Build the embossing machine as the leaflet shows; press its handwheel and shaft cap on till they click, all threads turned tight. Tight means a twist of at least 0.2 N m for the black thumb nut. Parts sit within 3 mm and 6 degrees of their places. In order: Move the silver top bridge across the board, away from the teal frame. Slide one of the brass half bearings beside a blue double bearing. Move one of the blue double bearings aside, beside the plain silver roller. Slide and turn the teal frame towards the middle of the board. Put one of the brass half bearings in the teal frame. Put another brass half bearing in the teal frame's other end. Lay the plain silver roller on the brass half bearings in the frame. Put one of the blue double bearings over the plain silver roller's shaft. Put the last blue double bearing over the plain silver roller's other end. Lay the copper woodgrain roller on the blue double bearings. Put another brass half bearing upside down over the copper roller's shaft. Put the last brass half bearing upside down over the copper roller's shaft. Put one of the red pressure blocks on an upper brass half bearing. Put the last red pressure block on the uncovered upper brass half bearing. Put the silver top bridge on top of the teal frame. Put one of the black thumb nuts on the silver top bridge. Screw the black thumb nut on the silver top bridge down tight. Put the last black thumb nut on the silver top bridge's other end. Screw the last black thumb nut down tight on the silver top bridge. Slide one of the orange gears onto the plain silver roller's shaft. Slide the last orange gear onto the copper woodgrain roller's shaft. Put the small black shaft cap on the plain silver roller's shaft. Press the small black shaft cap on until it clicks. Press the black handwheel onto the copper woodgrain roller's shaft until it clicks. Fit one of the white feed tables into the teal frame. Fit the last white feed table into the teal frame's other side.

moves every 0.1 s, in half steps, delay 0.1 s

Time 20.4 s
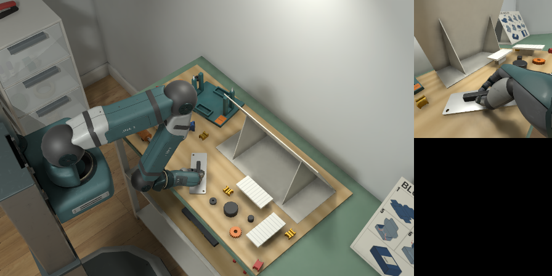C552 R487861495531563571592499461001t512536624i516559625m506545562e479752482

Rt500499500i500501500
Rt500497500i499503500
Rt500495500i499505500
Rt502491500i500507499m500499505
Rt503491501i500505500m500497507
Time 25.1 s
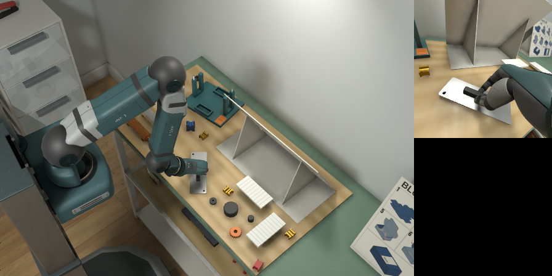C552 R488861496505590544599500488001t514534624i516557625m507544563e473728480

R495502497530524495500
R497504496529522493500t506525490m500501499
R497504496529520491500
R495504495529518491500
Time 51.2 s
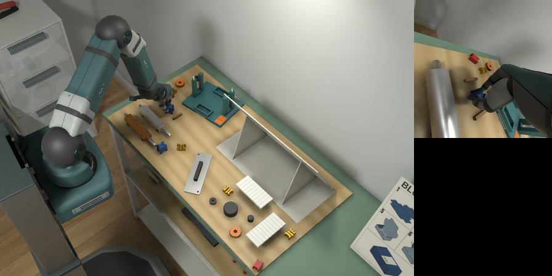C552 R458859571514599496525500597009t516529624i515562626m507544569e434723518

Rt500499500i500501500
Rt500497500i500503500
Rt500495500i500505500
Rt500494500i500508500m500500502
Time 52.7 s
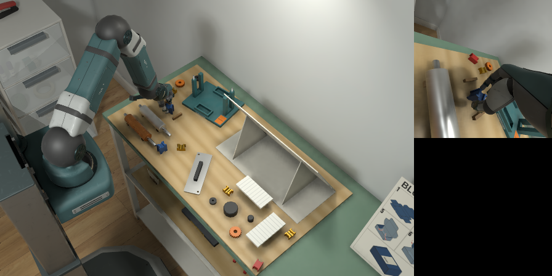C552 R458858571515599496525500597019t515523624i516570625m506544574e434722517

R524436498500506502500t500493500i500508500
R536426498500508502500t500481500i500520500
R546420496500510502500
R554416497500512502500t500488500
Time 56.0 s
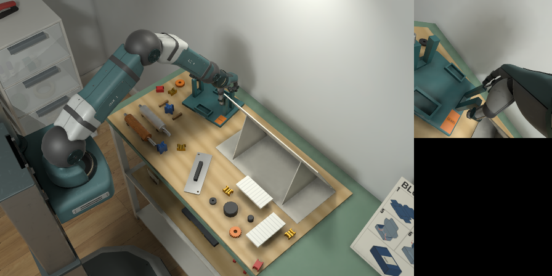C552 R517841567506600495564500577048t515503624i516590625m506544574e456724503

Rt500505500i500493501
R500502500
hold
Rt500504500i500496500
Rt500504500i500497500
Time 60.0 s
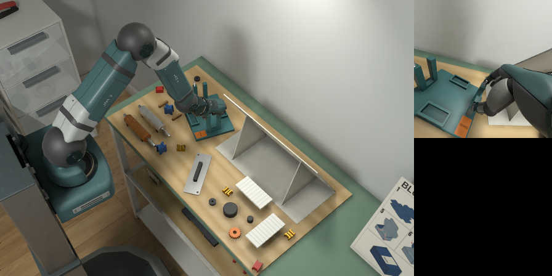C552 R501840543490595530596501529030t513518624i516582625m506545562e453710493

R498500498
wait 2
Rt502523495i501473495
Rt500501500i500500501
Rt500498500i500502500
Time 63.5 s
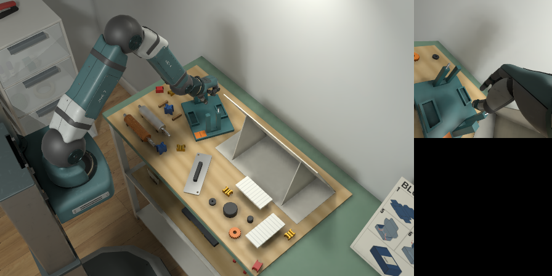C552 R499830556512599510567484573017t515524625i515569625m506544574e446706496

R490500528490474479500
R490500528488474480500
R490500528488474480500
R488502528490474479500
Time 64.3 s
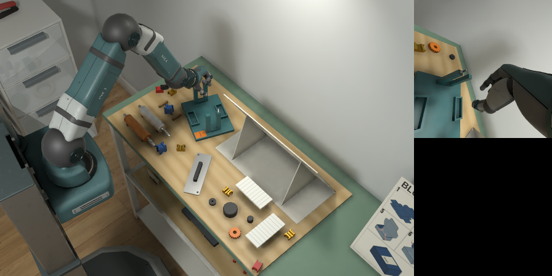C552 R496830567538592505529483594017t515524625i515569625m506544574e443709501

R490502526490476477500
R490502528490476477500
R490502526490476477500
R492502526490476477500
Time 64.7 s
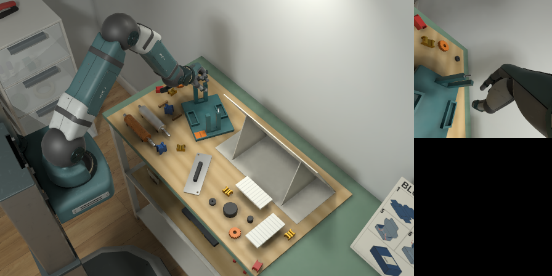C552 R495830573552585506509487599017t515524625i515569625m506544574e442711504

R492502526490478477500
R492502524492478477500
R491502522492480479500
R493502519493482481500
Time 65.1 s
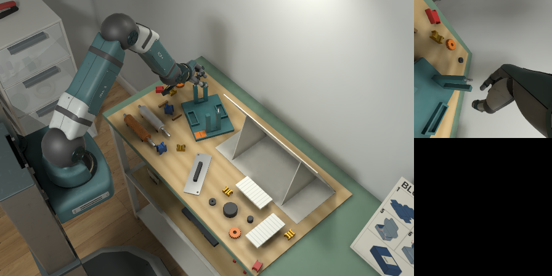C552 R494830578564576510491494599017t515524625i515569625m506544574e441714507

R494502515493486485500
R495500509
R499500504500498498500
hold
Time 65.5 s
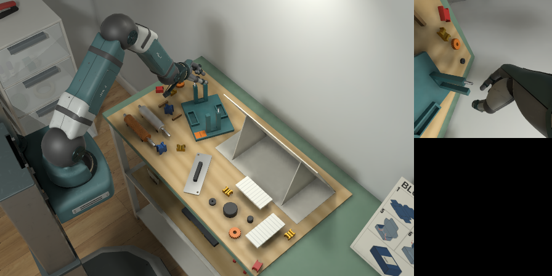C552 R493830582571569514481500598017t515524625i515569625m506544574e440715509

R500500500
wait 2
R500512498
R500526498
R502538500
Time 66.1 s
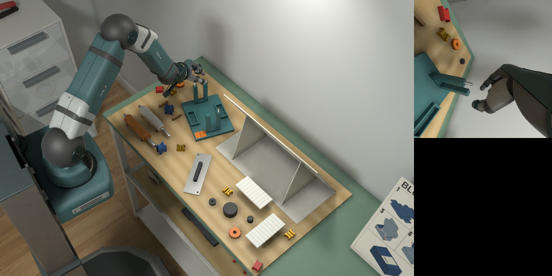C552 R493831582571569514481500598017t515524625i515569625m506544574e440716510

R502542500
R502538498
R500530498
R500518498
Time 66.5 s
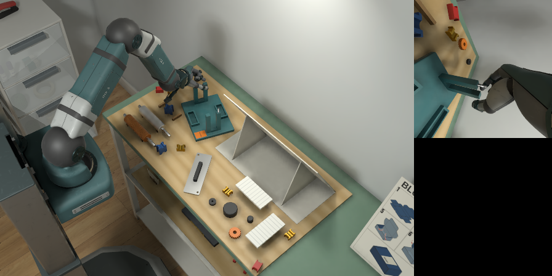C552 R493839582571569514481500598017t515524625i515569625m506544574e442722512

R500506500
hold
Rt501507500i500495500
hold
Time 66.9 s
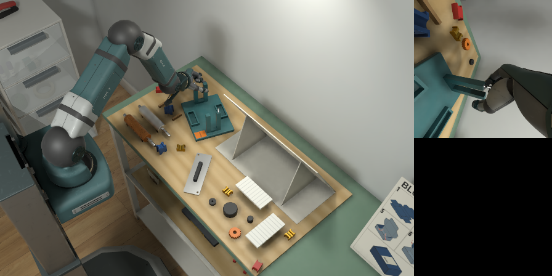C552 R493842582571569514481500598017t515524625i515569625m506544574e443724513

Rt500507500i500495500
Rt500505500i500495500
Rt500505500i500495500
R500500500t500505500i500495500
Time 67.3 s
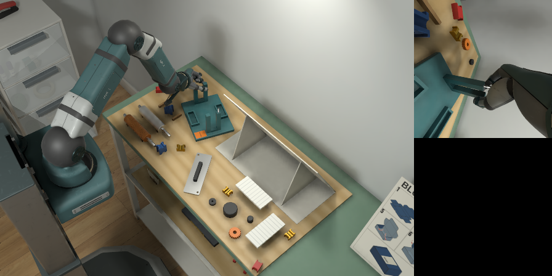C552 R493842582571569514481500598006t515533625i515563626m506544574e443724513

Rt500505500i501494500
Rt500508497i501492497
Rt503525489i505476489m500500498
Rt505539478i508463478m500500497
Rt506542475i509461475m500500497
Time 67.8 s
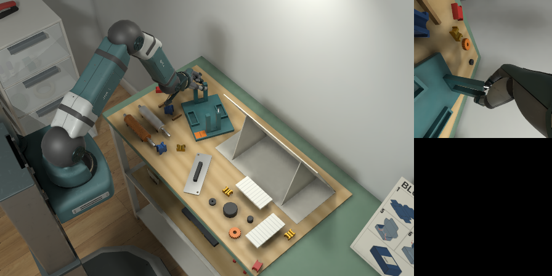C552 R493842582571569514481500598001t515536624i516559625m506544574e443724513

Rt506542475i509460475m500500497
Rm500500497
Rm500500497
Rm500500497
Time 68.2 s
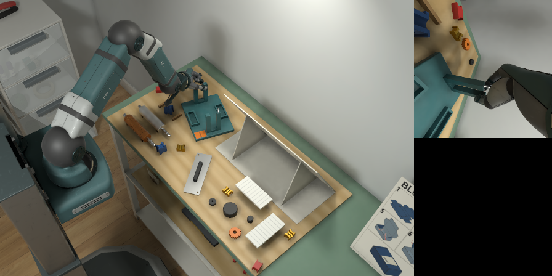C552 R493842582571569514481500598000t515537624i516559625m507544570e443724513

R500498500
R500494500t507541475m500500497
R500490500
R500486500m500500497
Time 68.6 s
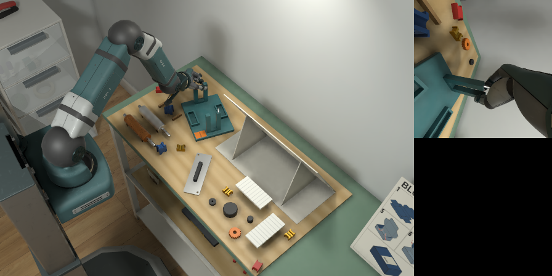C552 R493842582571569514481500598000t515537624i516559625m507544566e443724513

R502484502
R512484508
R525484516502502498500
R536484522502504500500
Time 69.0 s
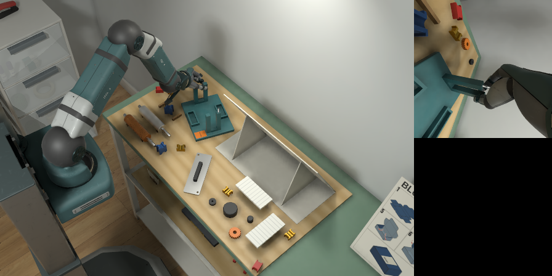C552 R494841582570570513481501598000t517535624i517557625m507544563e443723513

R545484527502506502500
R549484528502512512500
R553482526500518522500
R553482524500522526500
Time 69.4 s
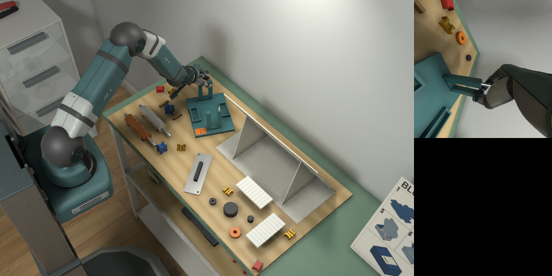C552 R500841586566574508487501599000t520535624i517557625m507544563e444725513

R550482520502522524500
R545482517502522522500
R548482518504522522500
R549482516505524519500
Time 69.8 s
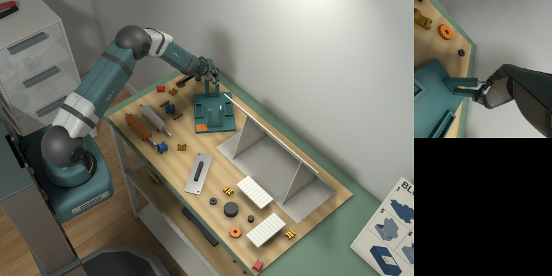C552 R507840588552585498502502600001t520535624i517557625m507544563e447728512

R547484514505522517500
R534484511504514510500
R521486507
R515492504
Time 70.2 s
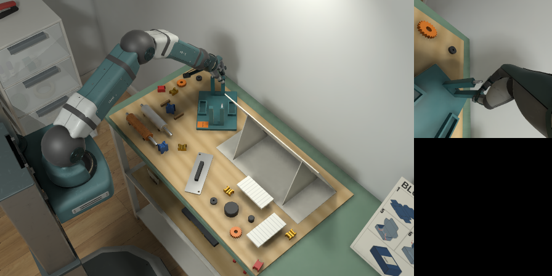C552 R513840590542590493513501599001t520534625i517556624m507544563e450732512

R512500502
R511500502
hold
hold
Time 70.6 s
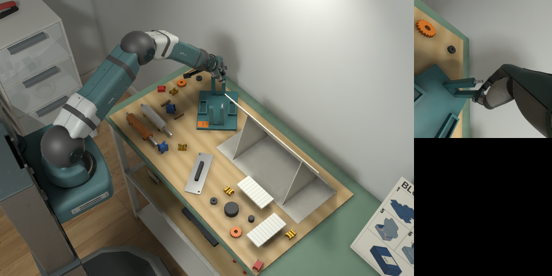C552 R513841590543590494514501599001t519534625i517556624m507544563e450733513

Rt500525490i503479490
Rt500501500i500499500
Rt500498500i499502500
Rt499497500i498504500
Rt498491499i499511500m500500502
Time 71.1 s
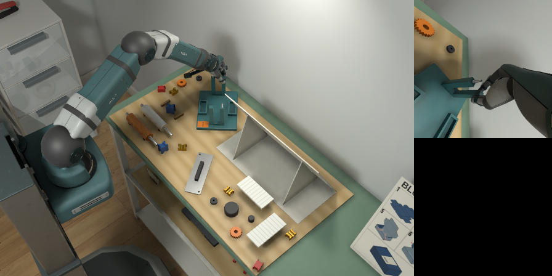C552 R514840590543590494514500599005t521531625i517557625m507544563e451733512

R500500500t496491499i499512501m500498504
Rt496494499i499508500m500499506
Rt497499500i499503500m500500506
Rt498502500m500501506
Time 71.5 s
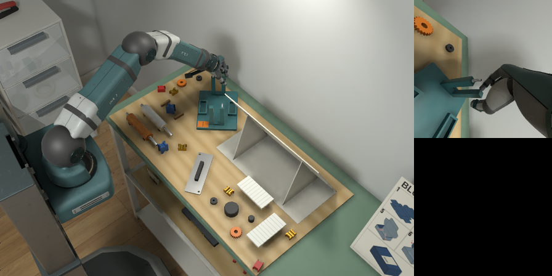C552 R514841591543590494514500599018t517522624i516569625m507543567e451733513

hold
hold
R500482498m499500502
R499464496
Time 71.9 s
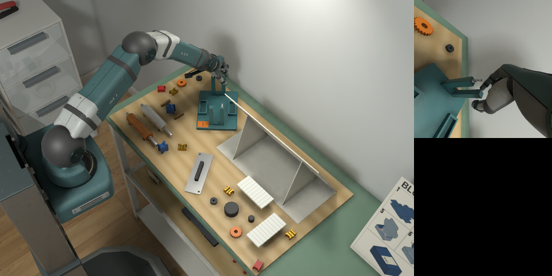C552 R514841591543590494514500599017t515524624i515569625m507543573e451733513

R493456483500498498500
R488460465499498496500
R481468444501496492500
R473480425500494490500
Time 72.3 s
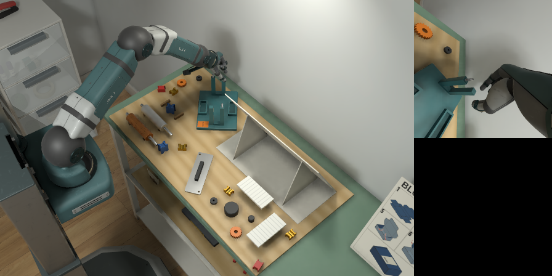C552 R513833587544589494513500599017t515524624i515569625m506543574e449725510

R467492410498494488500
R465498402498494486500
R465502402498494486500
R468502406498496486500
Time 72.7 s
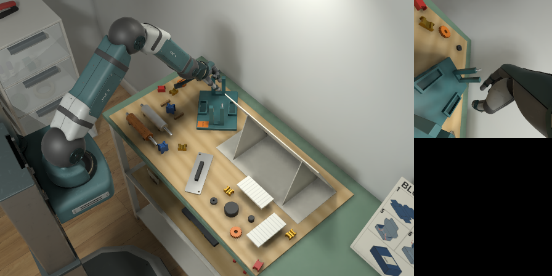C552 R506830570553585496509499600017t515524624i515569625m506543574e446713503

R472502419498496488500
R479502437496498490500
R490502463497498494500
R500500486
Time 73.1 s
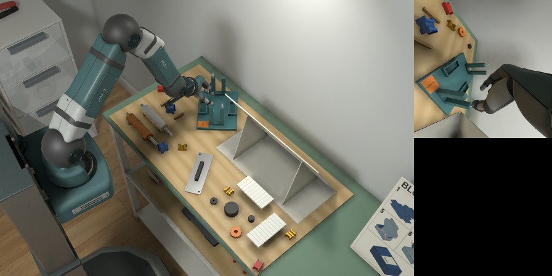C552 R500830553560580497506500600017t515524624i515569625m506543574e444707497

hold
R502500500
hold
hold
R500510500
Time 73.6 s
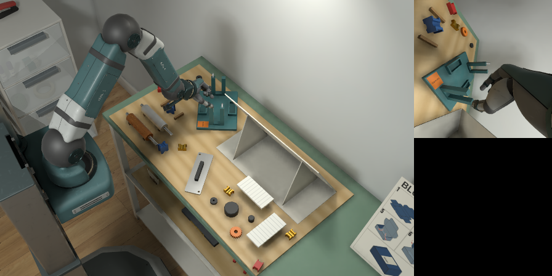C552 R500830551561579496506500600017t515524624i515569625m506543574e445706497

R500520500
R502530500
R502536500
R500538498
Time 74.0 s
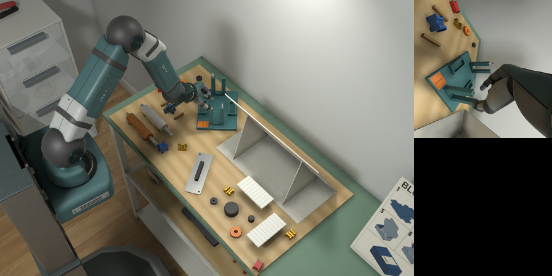C552 R500835551561579496506500600017t515524624i515569625m506543574e446709498

R500536498
R500532500
R500524500
R498514500
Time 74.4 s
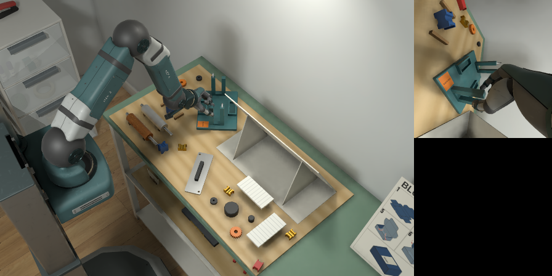C552 R500842551561579496506500600017t515524624i515569625m506543574e449715502

hold
hold
Rt500505500i500496500
hold
Ri500496500
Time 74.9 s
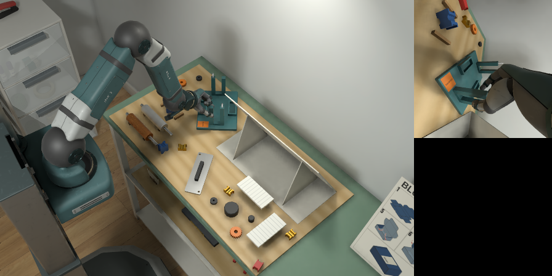C552 R500843551561579496506500600016t515525624i515569625m506543574e450716502

Rt500504500i500496500
Rt500504500i500496500
Ri500496500
Rt500504500i500496500
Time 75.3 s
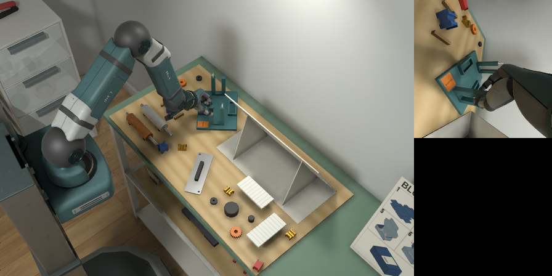C552 R500843551561579496506500600007t515532624i516563625m506543574e450716502

Rt500504500i500496500
Ri500495500
Rt500507498i501493498m500500499
Rt502523491i504477490m500500497
Rt505537480i508464479
Rt505541476i508461475m500500497
R500500498t505541476i508460474m500500497
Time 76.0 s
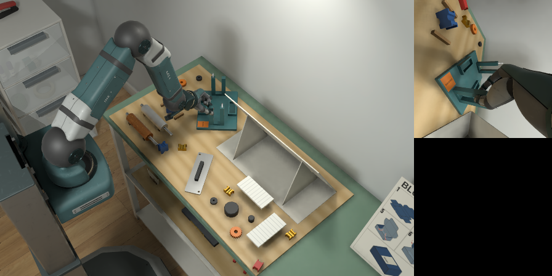C552 R500843551561579496506500600000t516536624i516558625m506543572e450716502

Rm500500497
Rt506540476i509460474m500500497
Rm500500497
hold
R500496500m500500497
R500492500
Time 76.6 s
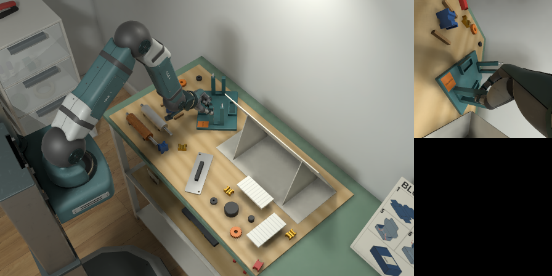C552 R500843551561579496506500600000t515537624i516558625m506544567e450716502

R500488500m500500497
R498484498500502502500
R487482496502510514500
R475482494504516524500m500501499
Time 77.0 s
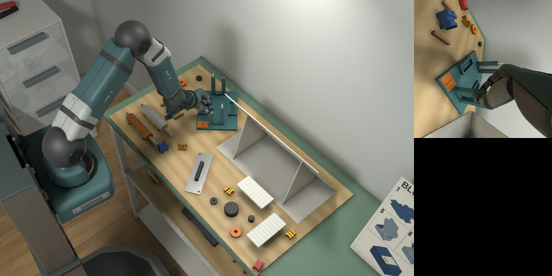C552 R500843551560580496506501600000t516537624i516558625m506544564e449715502

R464480494505520528500
R460480492505522530500
R463480494507522527500
R463482494506522525500
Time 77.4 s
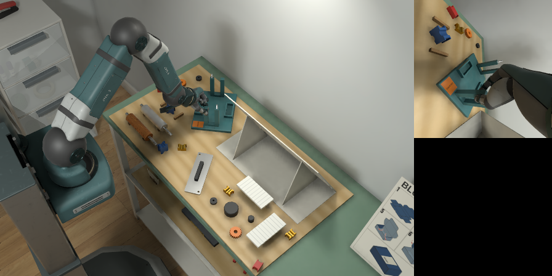C552 R494843551543590491519500598000t515537624i516559625m506545563e447712501

R461482496508522523500
R459482499508522521500
R461482498508522521500
R464484500507520519500
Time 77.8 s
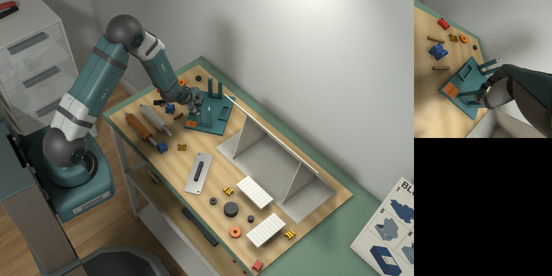C552 R487842550526596491534500594000t514538623i516559625m506545563e445709500

R474484500506512511500
hold
R490492500500502502500
R494498501
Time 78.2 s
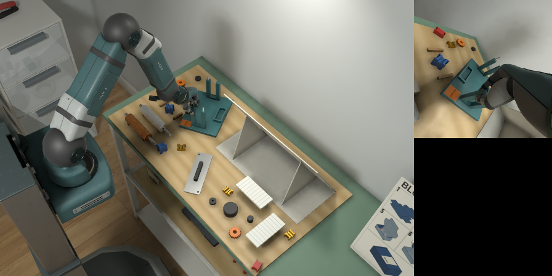C552 R483842550517598492543500590000t514538623i516560625m506545563e443708500

R494498501
R496498501
hold
hold
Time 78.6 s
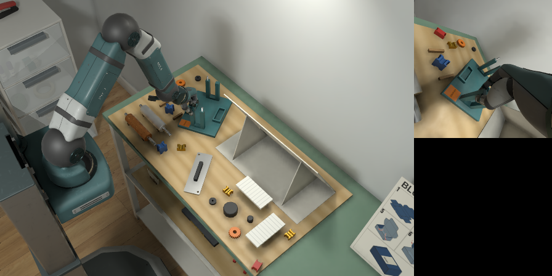C552 R482842550517598492543500590000t514538623i516559625m506545563e443708501

Rt503522491i504477490
Rt499500500i500499500
Rt500498500i499502500
Rt499496500i498504500
Rt500489500i499509499m500500502
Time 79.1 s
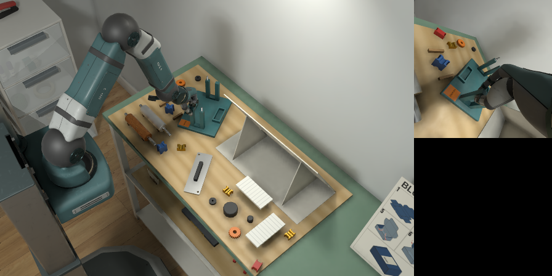C552 R482842550516598492543500590003t515535624i517561626m506545563e443708501

Rt500488500i498510499m500500504
Rt501492500i499505499m500499504
Ri500501500m500499508
hold
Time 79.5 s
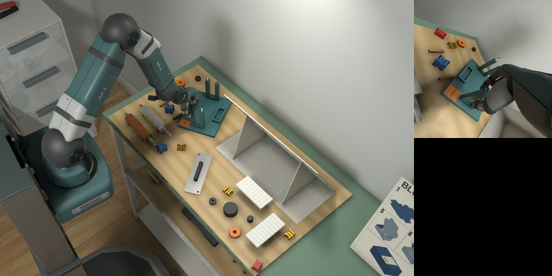C552 R482842550516598492543500590018t515524624i515571625m506544566e443708501

Rt500500501m500500505
Ri500499500
Rm500500502
Rm500500501
R500490500
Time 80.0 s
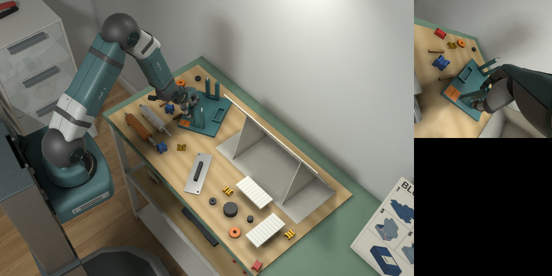C552 R482842550516598492543500590018t515524625i516570625m506543574e443708501

R500472500
R503458506
R511450514
R523456531500498498500
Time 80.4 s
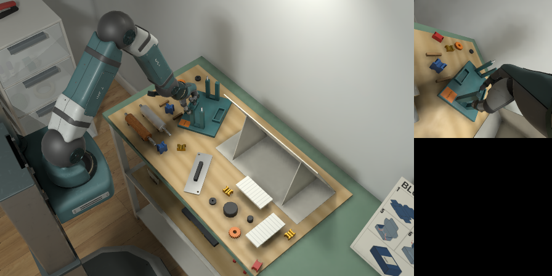C552 R482836551516598492543500590018t515524625i516570625m506543574e441705498

R536468549500496498500
R548482567500496498500
R556492580500496498500
R559498585500496498500
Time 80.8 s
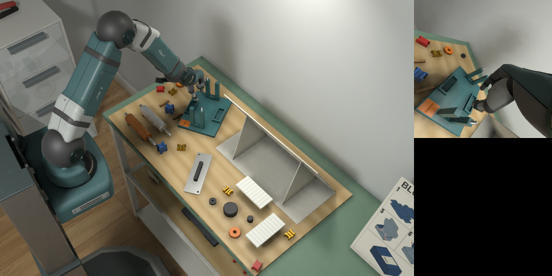C552 R491830562518598492541500591018t515524625i516570625m506543574e441705498

R559500585500496498500
R553500576500496498500
R545500561
R529500542502498498500
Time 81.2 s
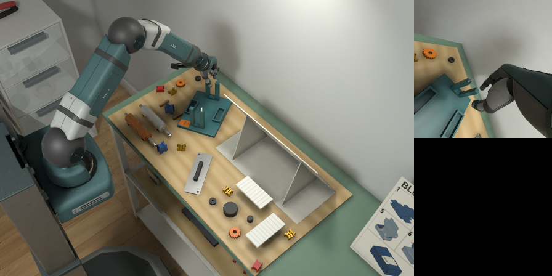C552 R503830579519598491539501592018t515524625i516570625m506543574e445715505

R513500520
hold
hold
hold
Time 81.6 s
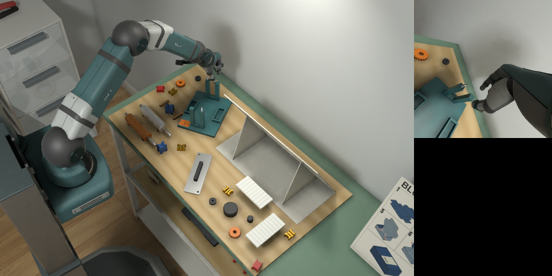C552 R505830583520598492538500592018t515524625i516570625m506543574e447719507

hold
R500510500
R500520500
R502532500
R502536500
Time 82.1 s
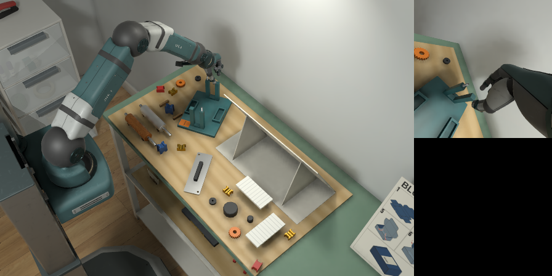C552 R505832583520598492538500592018t515524625i516570625m506543574e447721508

R500540500
R500538500
R500534500
R500528500
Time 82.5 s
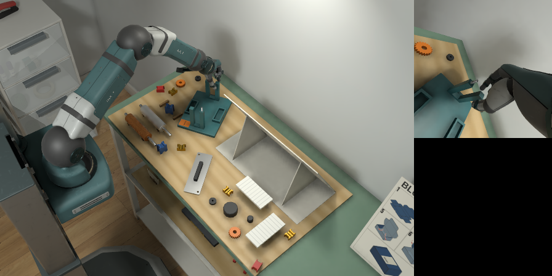C552 R506840583520598492538500592018t515524625i516570625m506543574e449726510

R500516500
hold
hold
Rt500506499i499496500
hold
